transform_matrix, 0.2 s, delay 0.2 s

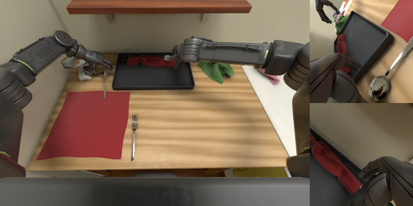R 633 -95 967, 21 7 -98, 98 3 21, 49, tips 12 8 104, 18 70 105, 3 70 105, -11 71 102, -23 73 91. L 648 278 905, 26 2 -97, -6 100 0, 81, tips 13 10 103, 19 -89 104, 6 -89 105, -8 -34 55, -18 -33 50. Base. Head 0 57. Camera 125 1 1391, 54 0 -84, 0 -100 0
right matrix: -0.041 0.977 0.209 0.633 0.997 0.026 0.072 -0.095 0.065 0.211 -0.975 0.967; gripper: 0.049; thumb: 0.012 0.008 0.104; index: 0.018 0.070 0.105; middle: 0.003 0.070 0.105; ring: -0.011 0.071 0.102; little: -0.023 0.073 0.091
left matrix: -0.965 -0.059 0.256 0.648 -0.057 0.998 0.015 0.278 -0.256 0.000 -0.967 0.905; gripper: 0.081; thumb: 0.013 0.010 0.103; index: 0.019 -0.089 0.104; middle: 0.006 -0.089 0.105; ring: -0.008 -0.034 0.055; little: -0.018 -0.033 0.050
base: 0.000 0.000 0.000
head: -0.001 0.999

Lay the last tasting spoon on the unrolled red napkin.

right matrix: -0.041 0.977 0.208 0.633 0.997 0.026 0.073 -0.095 0.066 0.211 -0.975 0.967; thumb: 0.013 0.009 0.104; ring: -0.011 0.070 0.102; little: -0.023 0.072 0.091
left matrix: -0.964 -0.114 0.241 0.648 -0.111 0.993 0.028 0.278 -0.243 0.000 -0.970 0.902; gripper: 0.070; thumb: 0.013 0.004 0.105; index: 0.019 -0.082 0.106; middle: 0.005 -0.082 0.105; ring: -0.009 -0.034 0.055; little: -0.017 -0.033 0.050
